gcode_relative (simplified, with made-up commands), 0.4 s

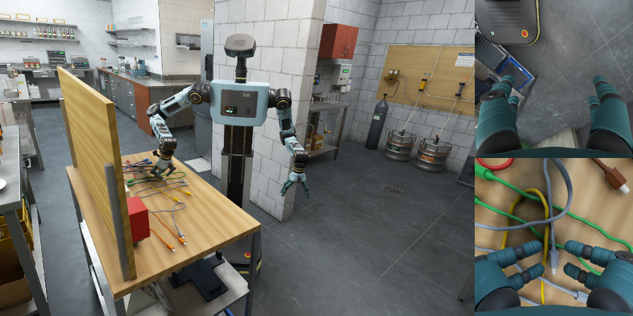R 279 -391 877, -15 -26 -95, -88 48 0, 27, tips 18 -22 108, 19 21 108, -19 21 108, -19 -21 108. L 272 339 834, 0 0 -100, 0 100 0, 112, tips 19 66 131, 19 -66 131, -19 -66 131, -19 66 131. Base. Camera 1507 61 1540, -92 -3 -39, -6 100 5

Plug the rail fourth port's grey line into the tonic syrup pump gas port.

T1 G91 G1 X0.2 Y0.3 Z-16.5 A-0.5 B0.1 C0.2 S25.4
T1 M100 (thumb) 0.0 -1.2 1.0
T1 M100 (index) 0.0 2.2 1.1
T1 M100 (middle) 0.0 2.0 1.3
T1 M100 (ring) 0.0 -1.8 1.3
T2 G91 G1 X-0.4 Y0.1 Z0.1
